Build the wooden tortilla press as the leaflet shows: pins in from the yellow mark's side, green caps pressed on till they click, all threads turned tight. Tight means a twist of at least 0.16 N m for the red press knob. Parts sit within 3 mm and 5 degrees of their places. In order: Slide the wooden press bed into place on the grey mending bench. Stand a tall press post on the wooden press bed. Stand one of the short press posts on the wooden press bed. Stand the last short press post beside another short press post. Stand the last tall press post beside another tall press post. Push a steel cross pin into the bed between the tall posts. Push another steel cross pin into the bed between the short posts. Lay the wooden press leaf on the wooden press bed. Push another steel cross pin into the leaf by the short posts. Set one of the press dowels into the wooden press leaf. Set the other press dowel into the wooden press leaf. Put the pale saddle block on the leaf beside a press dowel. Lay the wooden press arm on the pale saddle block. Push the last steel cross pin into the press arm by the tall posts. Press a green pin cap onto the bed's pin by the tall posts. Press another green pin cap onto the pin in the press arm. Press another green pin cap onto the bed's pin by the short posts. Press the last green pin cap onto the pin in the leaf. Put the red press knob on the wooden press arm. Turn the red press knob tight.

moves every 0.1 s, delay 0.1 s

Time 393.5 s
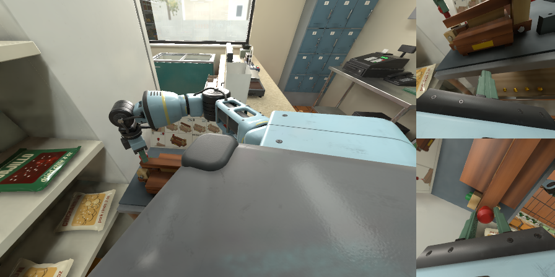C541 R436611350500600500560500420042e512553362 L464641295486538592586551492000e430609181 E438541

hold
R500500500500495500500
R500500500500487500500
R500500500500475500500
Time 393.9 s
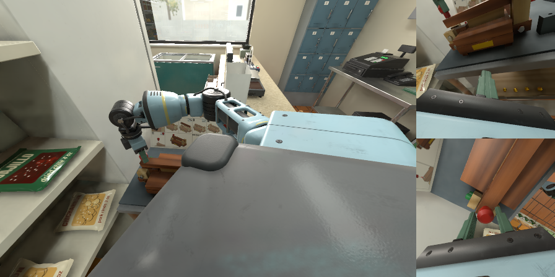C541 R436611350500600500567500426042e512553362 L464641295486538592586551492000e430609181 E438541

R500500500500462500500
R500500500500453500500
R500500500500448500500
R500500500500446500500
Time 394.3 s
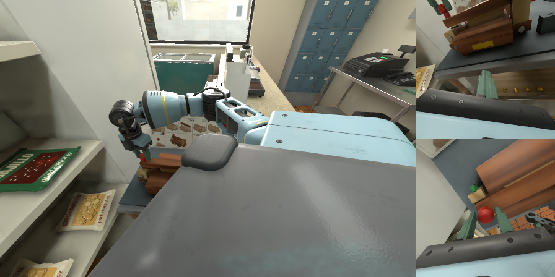C541 R436611350500600500599500483042e512553362 L464641295486538592586551492000e430609181 E438541

R500500500500446500500
R500500500500446500500e500495500
R500500500500446500500
R500499501500446500500
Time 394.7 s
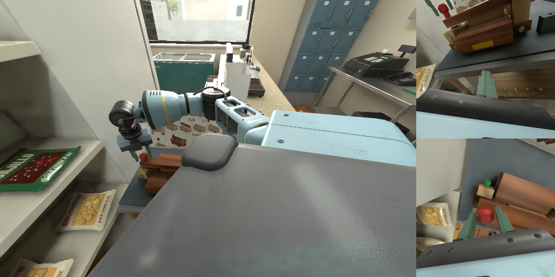C541 R435611350500600500579500561042e512552362 L463641295486538592586551492000e430609181 E438541

R500501500500446500500
R500500500500446500500
R500499500500446500500
R500499500500446500500
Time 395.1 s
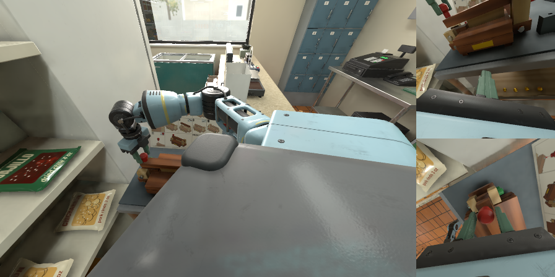C541 R436611350500600500509500600042e512552362 L463641295486538592586551492000e430609181 E438541

R500500500500447500500e500496501
R500501500500446500500
R500500500500446500500
R500499500500446500500
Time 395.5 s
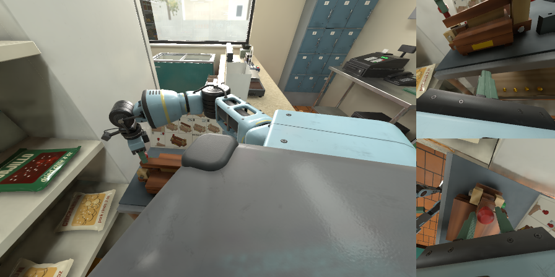C541 R436611350500600501434500575042e512550362 L464641295486538592586551492000e430609181 E438541

R500500500500445500500
R500500500500446500500
R500500500500446500500e499496500
R500500500500446500500
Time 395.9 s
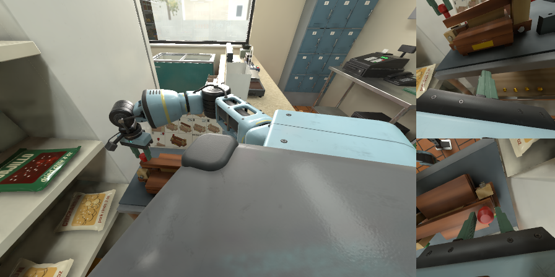C541 R436611350500600501401500513042e512550362 L464641295486538592586551492000e430609181 E438541

R500500500500446499500
R500500500500446499500
R500500500500448500500
R500500500500457500500
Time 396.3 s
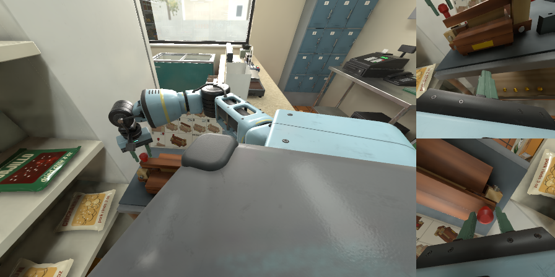C541 R436611350500600500429500430042e512549362 L463641295486538592586551492000e430609181 E438541

R500500500500470500500
R500500500500482500460
R500500500500492500460
R500500500500499500466
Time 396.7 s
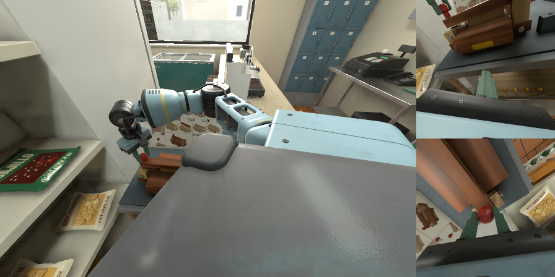C541 R436611350500600500454500411033e512549362 L463641295486538592586551492000e430609181 E438541

hold
R500500500500505500500
R500500500500513500500
R500500500500526500500e499497500
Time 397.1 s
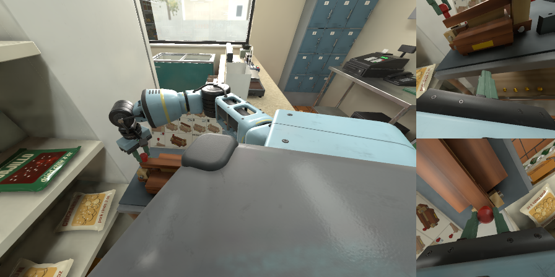C541 R436611350500600500446500416032e512550362 L463641295486538592586551492000e430609181 E438541

R500500500500541500500
R500500500500550500500
R500501500500554500500
R500501500500556500500
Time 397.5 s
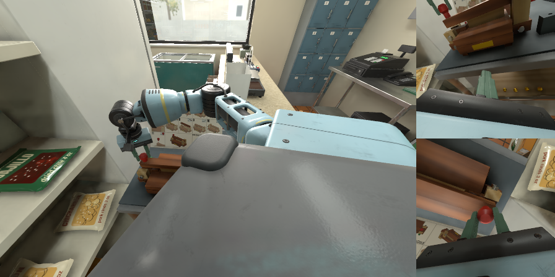C541 R436611350500600500404500472032e512550362 L463641295486538592586551492000e430609181 E438541

R500500500500556500500
R500500500500556500500
R500501500500556500500e500499500
R500500500500556500500
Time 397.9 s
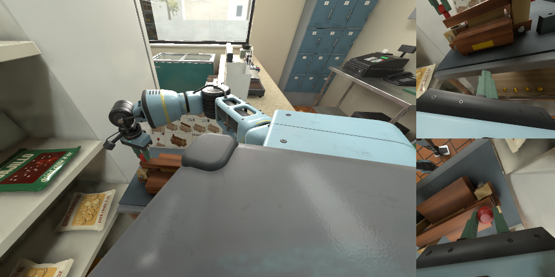C541 R436611350501600500415500553032e512550362 L463641295486538592586551492000e430609181 E438541

R500500500500557500500
R500501500500556500500
R500501500500556500500
R500500500500556500500
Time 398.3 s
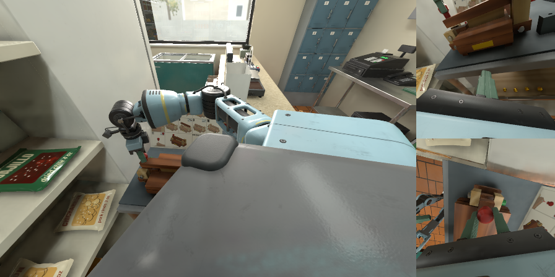C541 R436611350500600500485500599032e512551362 L463641295486538592586551492000e430609181 E438541

R500500500500556500500e500499500
R500501500500556500500
R500501500500556500500
R500501500500557500500
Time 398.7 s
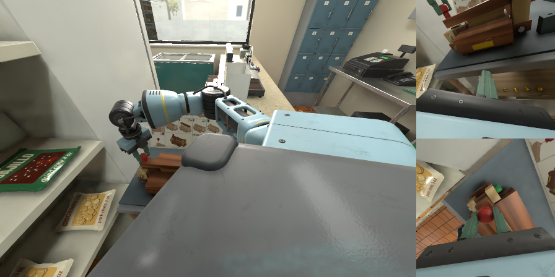C541 R436611350500600500564500577032e512552362 L463641295486538592586551492000e430609181 E438541

R500501500501557500500
R500500500501555500500
R500500500500553500500
R500501500500546500500e500499500
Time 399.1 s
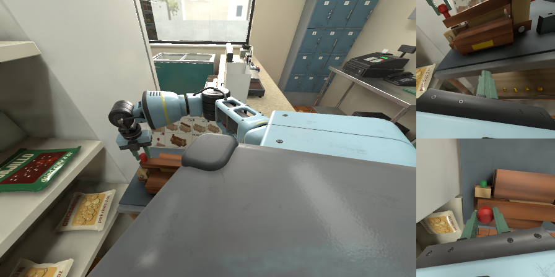C541 R436611350500600500600500504032e512553362 L463641295486538592586551492000e430609181 E438541

R500501500500533500500
R500500500500520500500
R500500500500510500500
hold
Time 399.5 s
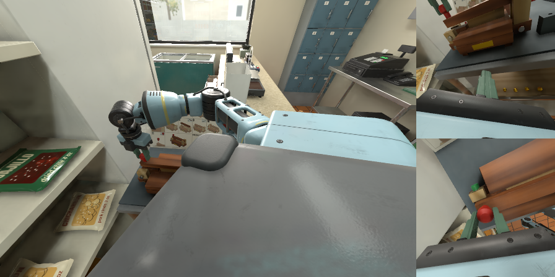C541 R436611350501600501596500472032e512553362 L463641295486538592586551492000e430609181 E438541

hold
hold
R500500499500501500500
R500500499500500500500
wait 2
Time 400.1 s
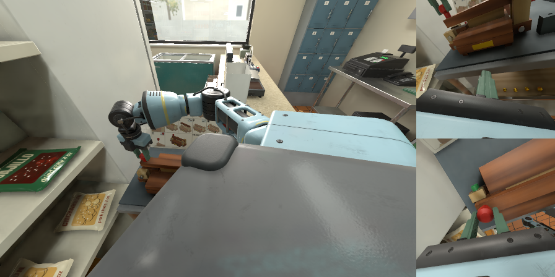C541 R436611350500600501596500472032e512553362 L463641295486538592586551492000e430609181 E438541

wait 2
R500500499
R499500498
hold
R499500499500500500500
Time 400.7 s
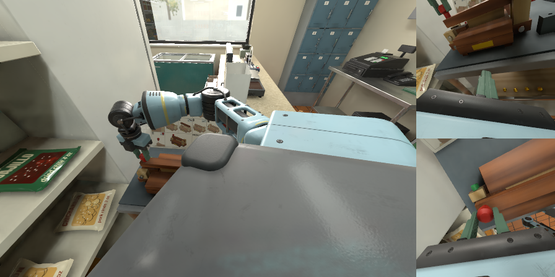C541 R435611350501600501596500473032e511553362 L463641295486538592586551492000e430609181 E438541

hold
hold
R499500499500501500500
hold
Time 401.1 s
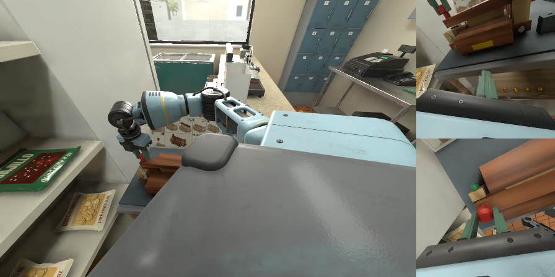C541 R435611350500600501596500473032e511553362 L463641295486538592586551492000e430609181 E438541

R500500500
R500499500500501500516
hold
R500500500
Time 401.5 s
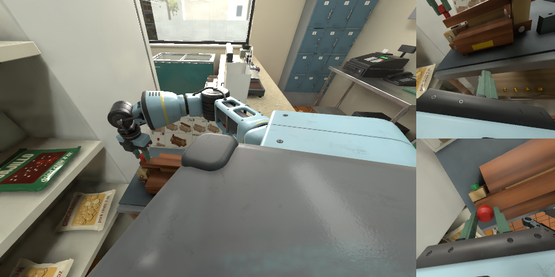C541 R435611350500600501596500473048e511552362 L463641295486538592586551492000e430609181 E438541

hold
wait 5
R501500500
hold
hold
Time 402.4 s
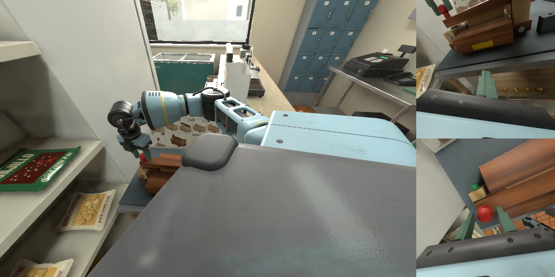C541 R435611350501600501596500472048e512553362 L463641295486538592586551492000e430609181 E438541

hold
R500493500
R500484500
R500475500
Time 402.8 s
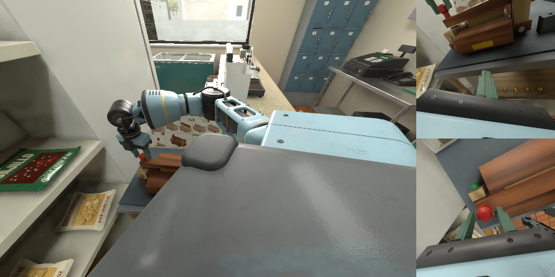C541 R435608350500600501596500472048e512551362 L463641295486538592586551492000e430609181 E438541

R500469500
R500461500
R500457500 L500500500500500500540
R500457500 L500500500500500500540
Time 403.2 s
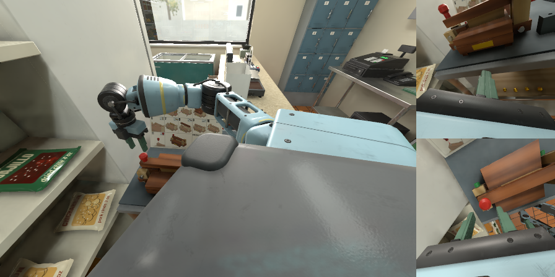C541 R435592350500600501596500472048e511545362 L463641295486538592586551492005e430609181 E438541

R500460500 L500500500500500500540
R499470500 L500500500500500500531
R499482500
R500492500
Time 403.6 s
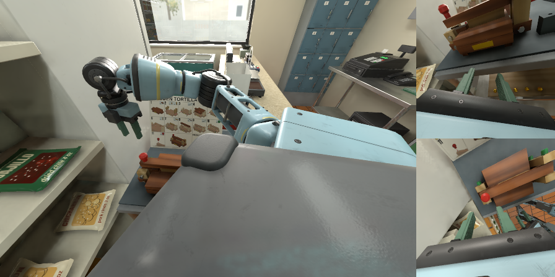C541 R435578350501600501596500472048e509540362 L463641295486538592586551492050e430609181 E438541

hold
hold
hold
R500500500
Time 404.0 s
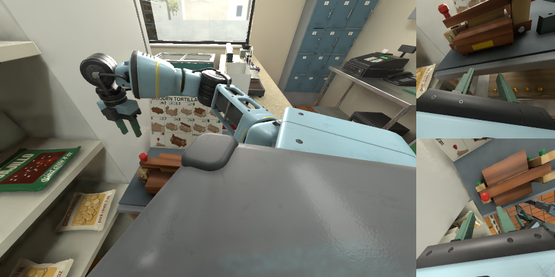C541 R435577350501600501596500472048e509539362 L463641295486538592586551492050e430609181 E438541

hold
hold
hold
hold
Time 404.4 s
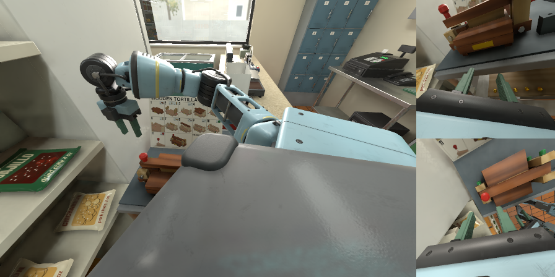C541 R435577350501600501596500472048e509539362 L463641295486538592586551492050e430609181 E438541

hold
hold
hold
hold
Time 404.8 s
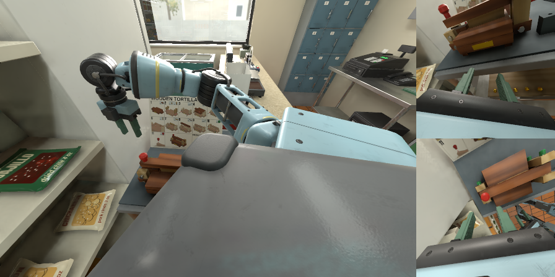C541 R435577350501600501596500472048e509539362 L463641295486538592586551492050e430609181 E438541

done
